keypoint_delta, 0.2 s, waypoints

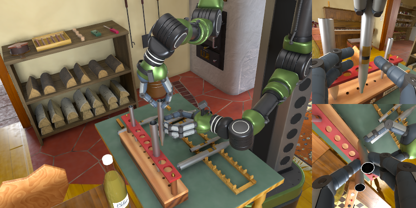R -32 479 714, 9 100 -1, 99 -9 -8, 10, tips 0 -12 145, 12 15 147, -12 15 146. L -7 561 712, -100 0 6, 6 1 100, 33, tips 0 25 145, 12 -24 146, -12 -25 146. Base. Camera 767, -5 56 83, 100 8 0

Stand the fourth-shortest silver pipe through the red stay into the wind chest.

R487485496515498506496499510t500513495i500489497m500490496 L518487501501528500503531491t500501500i500500500m500499500 B500500500
